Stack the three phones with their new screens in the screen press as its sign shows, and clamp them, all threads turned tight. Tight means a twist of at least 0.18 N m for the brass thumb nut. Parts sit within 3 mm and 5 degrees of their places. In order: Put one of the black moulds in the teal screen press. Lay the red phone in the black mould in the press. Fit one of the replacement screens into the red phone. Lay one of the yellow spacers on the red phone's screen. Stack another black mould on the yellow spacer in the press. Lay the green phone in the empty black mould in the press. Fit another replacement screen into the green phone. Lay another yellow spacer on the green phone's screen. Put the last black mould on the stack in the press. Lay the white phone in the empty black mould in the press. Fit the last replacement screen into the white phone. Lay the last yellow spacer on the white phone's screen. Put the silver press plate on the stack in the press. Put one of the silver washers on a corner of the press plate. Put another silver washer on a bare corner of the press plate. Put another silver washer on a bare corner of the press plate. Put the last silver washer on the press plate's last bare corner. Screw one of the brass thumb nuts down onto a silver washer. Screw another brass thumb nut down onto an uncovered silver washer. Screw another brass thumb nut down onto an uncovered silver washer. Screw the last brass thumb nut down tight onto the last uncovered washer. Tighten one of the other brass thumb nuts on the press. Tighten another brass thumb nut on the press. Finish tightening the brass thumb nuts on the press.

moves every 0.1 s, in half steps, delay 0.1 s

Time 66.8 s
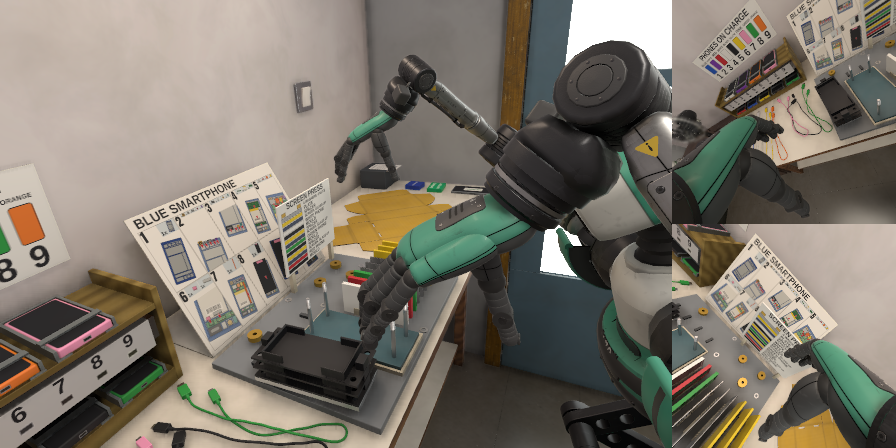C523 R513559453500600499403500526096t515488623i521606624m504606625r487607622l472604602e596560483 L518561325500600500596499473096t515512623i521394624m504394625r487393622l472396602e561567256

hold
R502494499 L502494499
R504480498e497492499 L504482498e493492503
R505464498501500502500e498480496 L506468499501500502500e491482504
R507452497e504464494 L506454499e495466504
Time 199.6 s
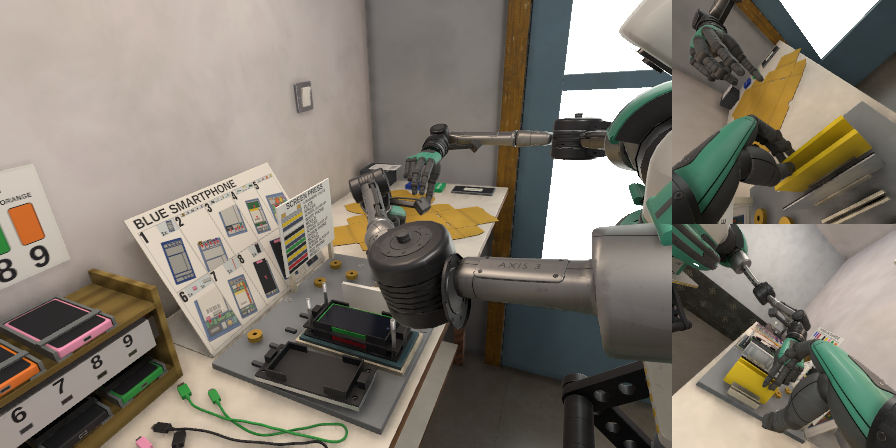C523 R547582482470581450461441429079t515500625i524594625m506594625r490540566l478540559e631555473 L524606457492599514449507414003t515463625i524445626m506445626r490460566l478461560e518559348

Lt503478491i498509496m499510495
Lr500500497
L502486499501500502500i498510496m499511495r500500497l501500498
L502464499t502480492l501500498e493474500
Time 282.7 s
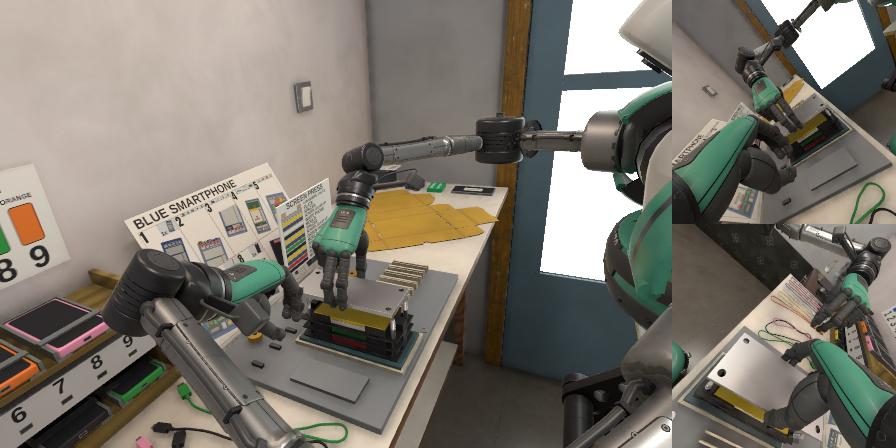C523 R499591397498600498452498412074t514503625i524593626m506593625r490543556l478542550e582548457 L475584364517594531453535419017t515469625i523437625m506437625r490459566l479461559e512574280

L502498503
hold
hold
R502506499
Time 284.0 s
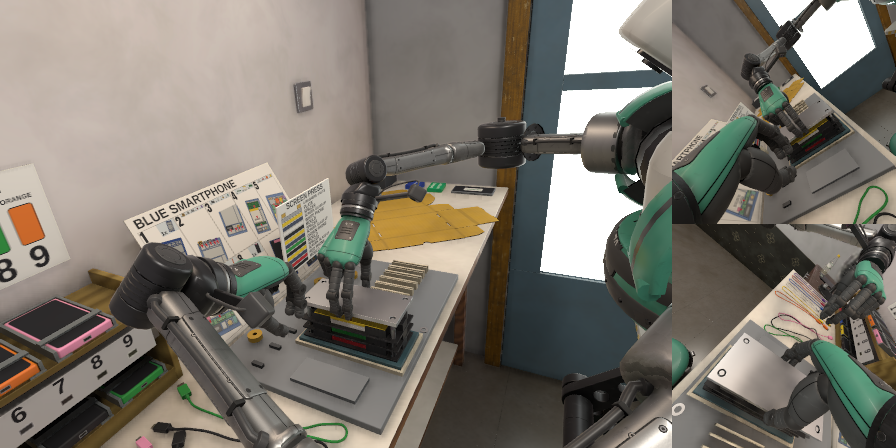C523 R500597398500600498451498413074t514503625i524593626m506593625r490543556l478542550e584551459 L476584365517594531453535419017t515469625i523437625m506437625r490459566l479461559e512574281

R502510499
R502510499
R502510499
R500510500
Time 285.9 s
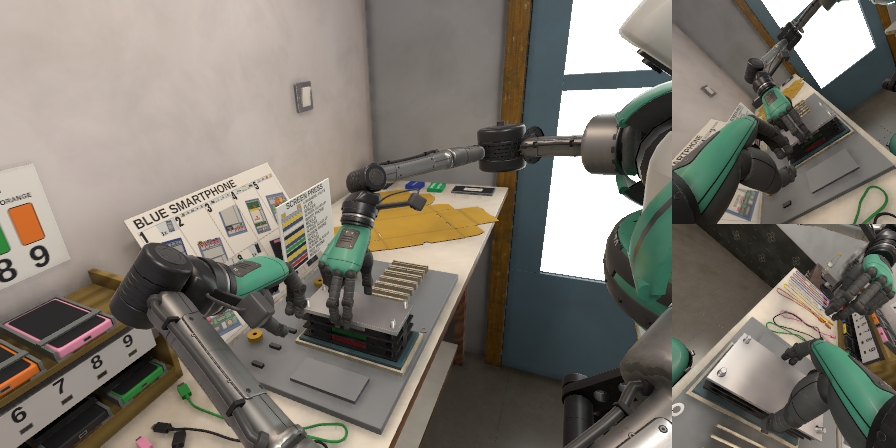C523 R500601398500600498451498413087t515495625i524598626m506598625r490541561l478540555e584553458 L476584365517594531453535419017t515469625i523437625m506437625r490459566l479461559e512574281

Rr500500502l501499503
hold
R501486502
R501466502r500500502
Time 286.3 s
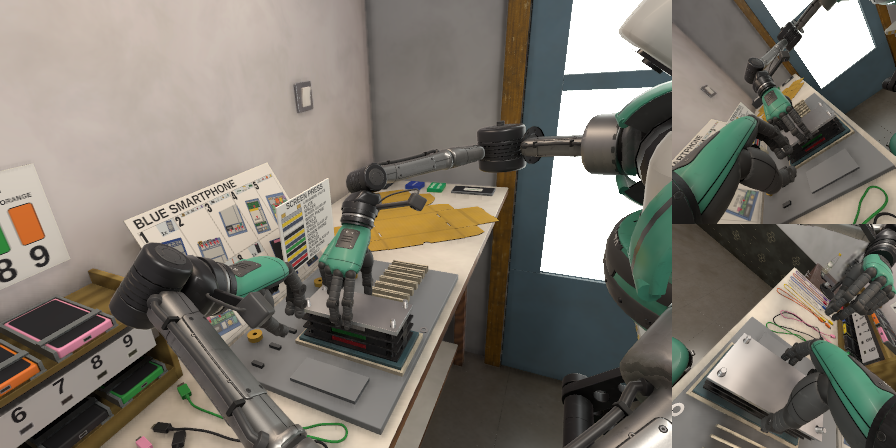C523 R500601398500600498451498413086t515496625i524597626m506597625r490541564l479538558e584553458 L476584365517594531453535419017t515469625i523437625m506437625r490459566l479461559e512574281

R502448518501502502500l500501501
R504444542
R505456570500504500500r500499501e527478521
R507476587498506501500e533486524
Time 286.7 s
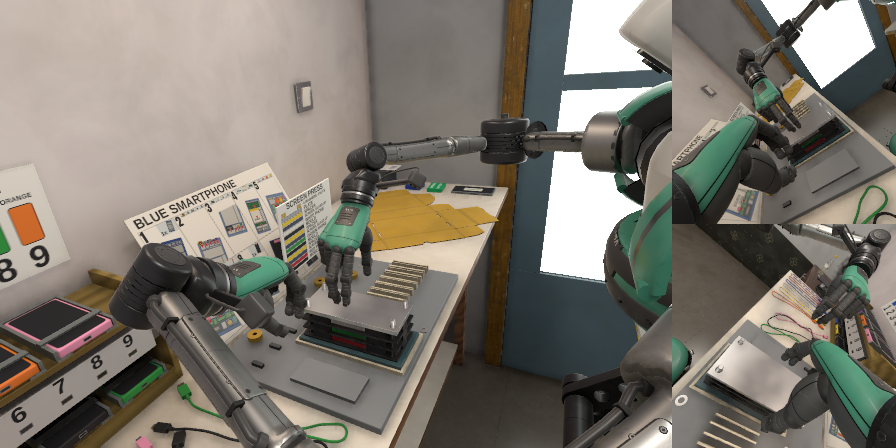C523 R500591403499600499450498413086t515496625i524597626m506597625r490541566l479539559e585549460 L476584365517594531453535419017t515469625i523437625m506437625r490459566l479461559e512574281

R507488592498508501500
R507490587500506500500
R505492570500504500500
R503494547500504500500
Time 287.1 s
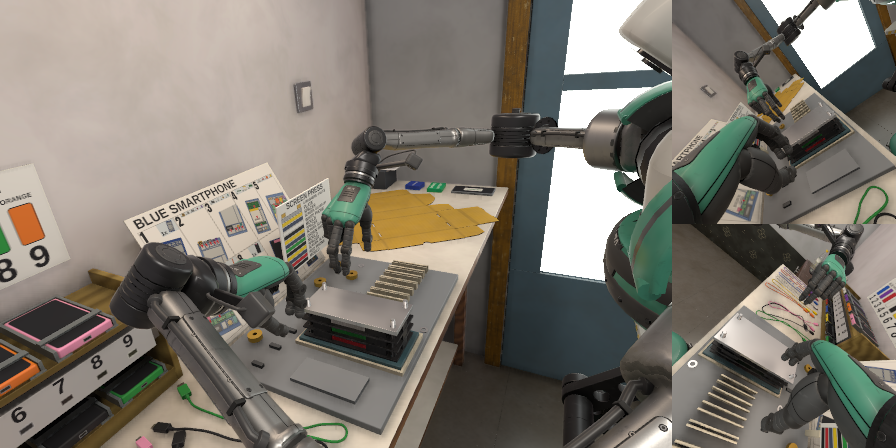C523 R502588421498600498446497416086t515496625i524597626m506597625r490540566l479539560e592548465 L476584365517594531453535419017t515469625i523437625m506437625r490459566l479461559e512574281

R502498522
R501498509
hold
R500500500
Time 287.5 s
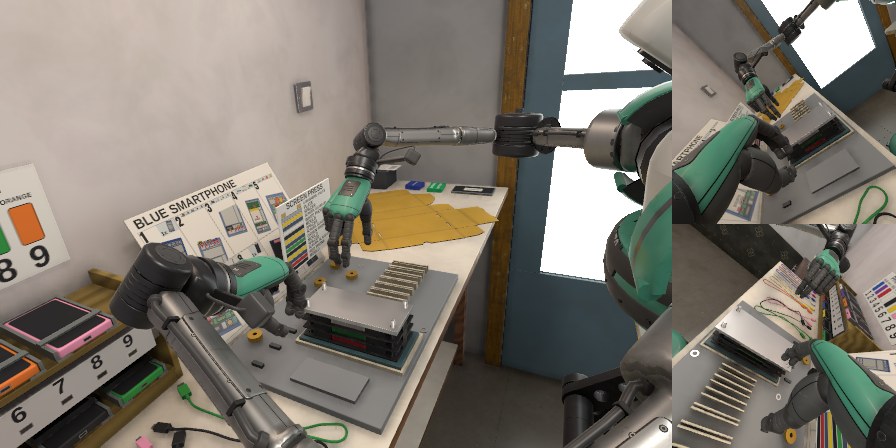C523 R502587426498600498445497416086t515496625i524597626m506597625r490540566l479539560e594548466 L476584365517594531453535419017t515469625i523437625m506437625r490459566l479461559e512574281

hold
hold
hold
R501500497
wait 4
Rt500499500i498502500m499491499
Rt500496499i496505499m498471490
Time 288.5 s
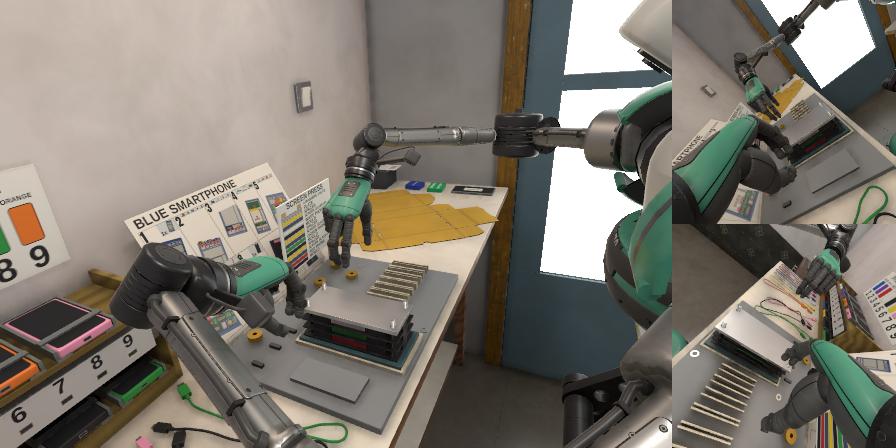C523 R502588426498600498445497416086t515496625i524597626m506597625r490540566l479539560e594548466 L476584365517594531453535419017t515469625i523437625m506437625r490459566l479461559e512574281

Rt500493499i493507499m499453469
Rt500493498i493506498m501458455
Rt500495499
hold
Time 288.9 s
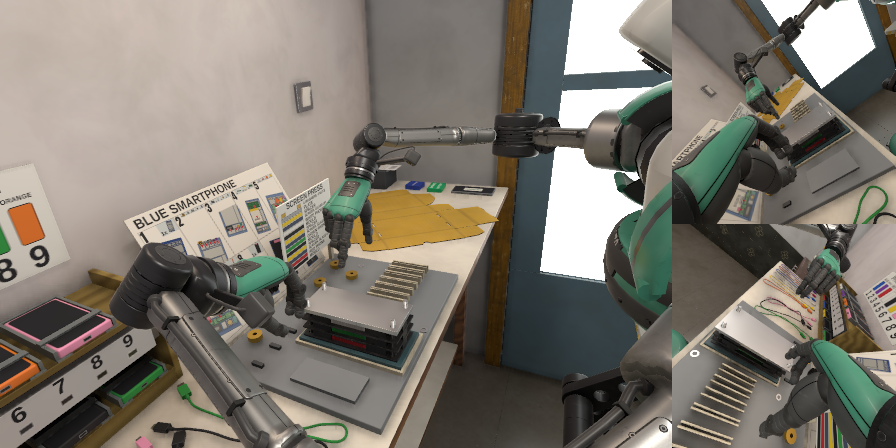C523 R502588426498600498445497416073t515490623i517604624m505550596r490540566l479539560e594548466 L476584365517594531453535419017t515469625i523437625m506437625r490459566l479461559e512574281

Rm500498493
Rm500500495
hold
Rm500500498
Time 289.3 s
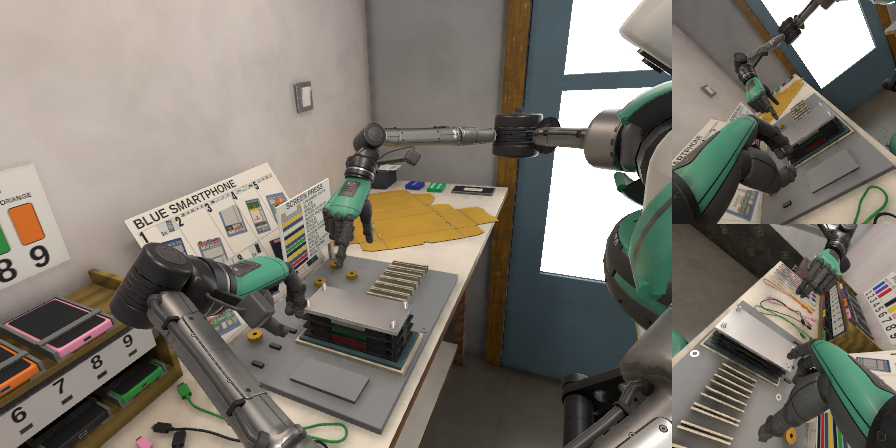C523 R502588426498600498445497416072t515487623i515605624m506543576r490540566l479539560e594548466 L476584365517594531453535419017t515469625i523437625m506437625r490459566l479461559e512574281

hold
hold
R502502518t500505502i500488502
R503504540500502500500t500511502i500483499
R507506569500506500500t500511501i500484496
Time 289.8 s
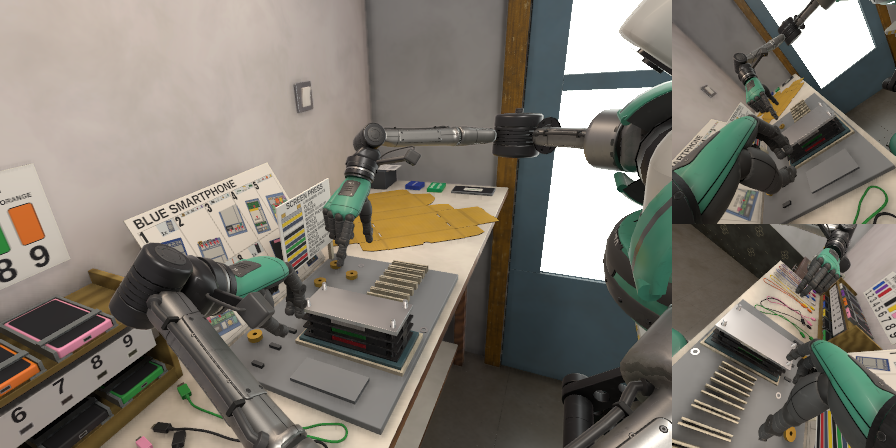C523 R502588428498600498445497416066t515490624i515599625m506544574r490540566l479539560e595548466 L476584365517594531453535419017t515469625i523437625m506437625r490459566l479461559e512574281

R507508587500506500500t500511500i500488488e520500509
R507510599498508501500t500509496i501488485e520498509
R508510601498508501500t500510490i501489488
R508516601500506500500t501512483i502490494
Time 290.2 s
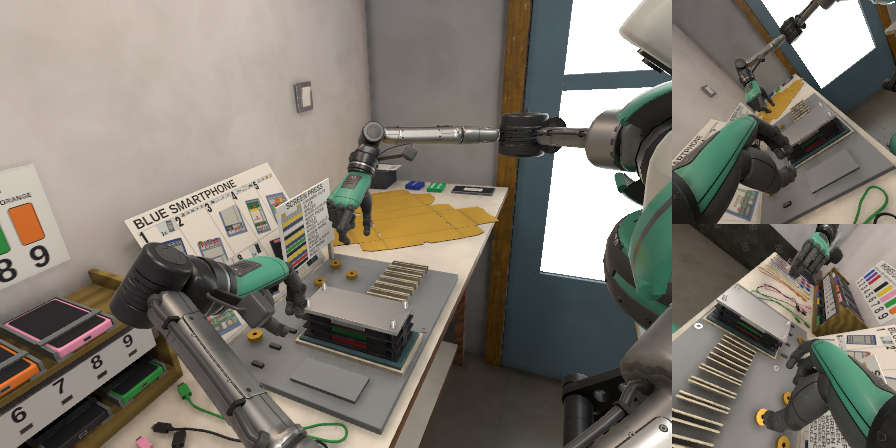C523 R503590446498600497441496419041t515505623i516578611m506544574r490540566l479539560e598549467 L476584365517594531453535419017t515469625i523437625m506437625r490459566l479461559e512574281

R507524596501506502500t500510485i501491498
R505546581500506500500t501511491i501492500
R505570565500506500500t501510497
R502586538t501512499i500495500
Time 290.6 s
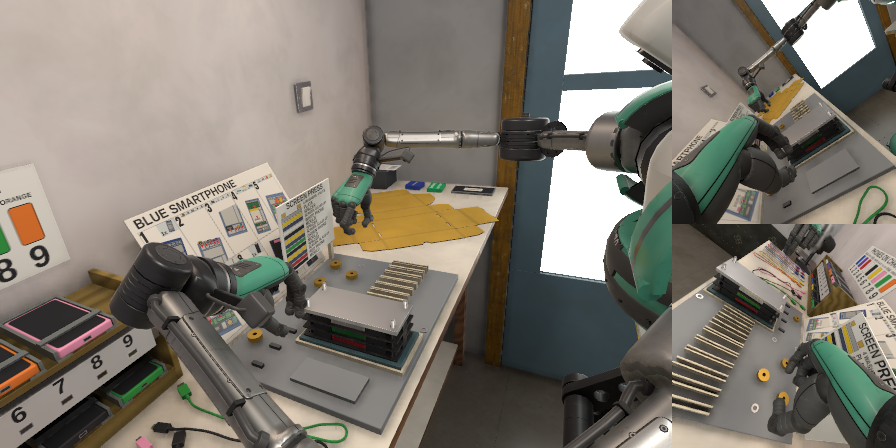C523 R505597464497600497438496422022t516519607i517568608m506543574r490540566l479539560e599551468 L476584365516594531453535419017t515469625i523437625m506437625r490459566l479461559e512574281

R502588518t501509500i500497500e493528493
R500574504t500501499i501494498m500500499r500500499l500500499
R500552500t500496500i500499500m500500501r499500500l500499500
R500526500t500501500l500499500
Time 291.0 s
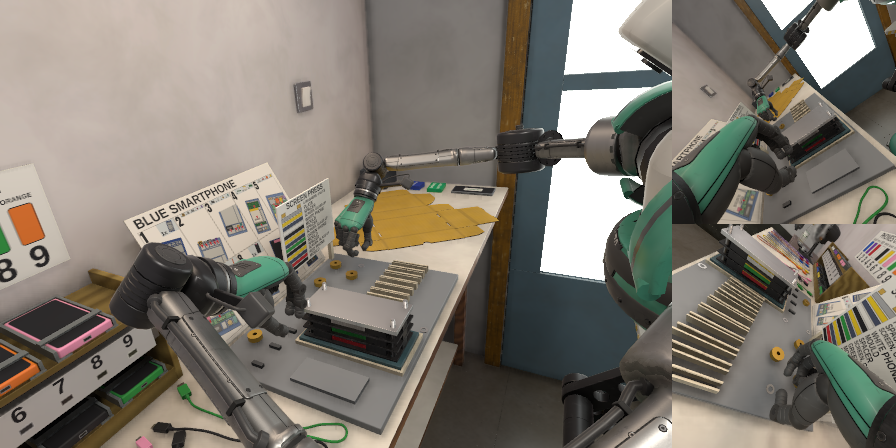C523 R505613468497600497437496423011t517527606i518563607m506543574r490540566l479539559e597557466 L476584365517594531453535419017t515469625i523437625m506437625r490459566l479461559e512574281

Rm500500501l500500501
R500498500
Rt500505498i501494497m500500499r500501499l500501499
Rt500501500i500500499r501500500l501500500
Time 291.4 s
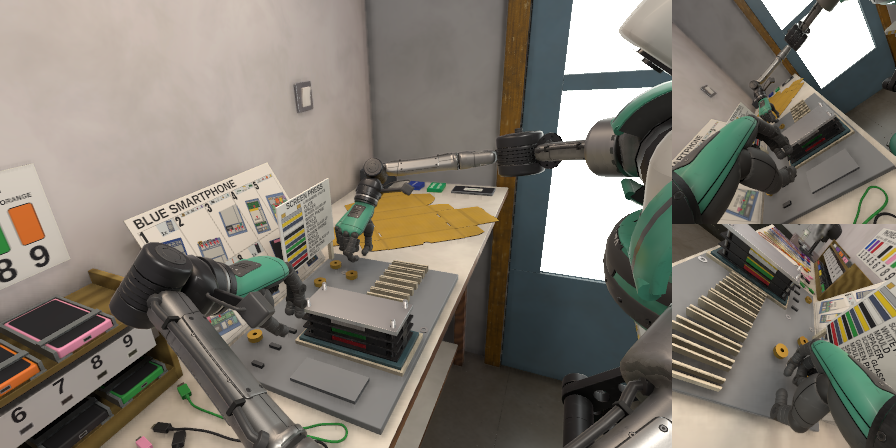C523 R505615468497600497437496423009t517529606i518564608m506543575r490540566l479539560e597559465 L476584365517594531453535419017t515469625i523437625m506437625r490459566l479461559e512574281

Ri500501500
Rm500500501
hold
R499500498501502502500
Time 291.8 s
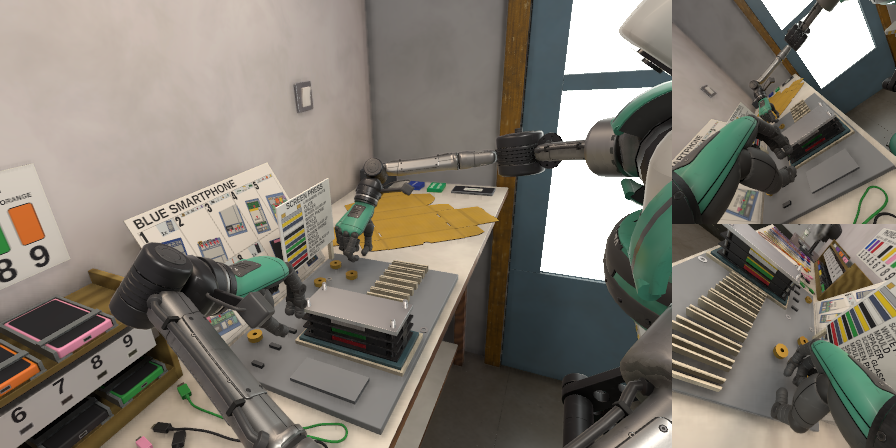C523 R505615468497600497437496423008t517530606i518564607m506543574r491540566l479539560e597559465 L476584365517594531453535419017t515469625i523437625m506437625r490459566l479461559e512574281

R495498496505504504500
R488500491509510506500
R480498486515516509500
R475500482519520512500
